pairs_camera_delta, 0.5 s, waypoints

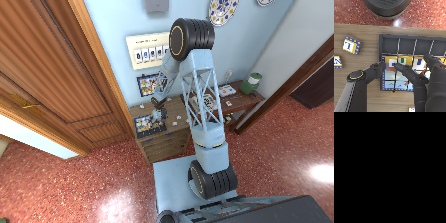R -61 87 1005, 0 62 78, -95 25 -20, 21, tips 0 -23 176, 30 95 176, 0 21 178, -30 95 176. Camera 894, 0 -62 -78

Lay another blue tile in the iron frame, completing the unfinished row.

position x=-2 y=+8 z=+11 grip=-3 thumb thumb_x=+0 thumb_y=-1 thumb_z=+0 index index_x=+0 index_y=+19 index_z=-11 middle middle_x=+0 middle_y=+0 middle_z=-1 ring ring_x=+0 ring_y=+21 ring_z=-13
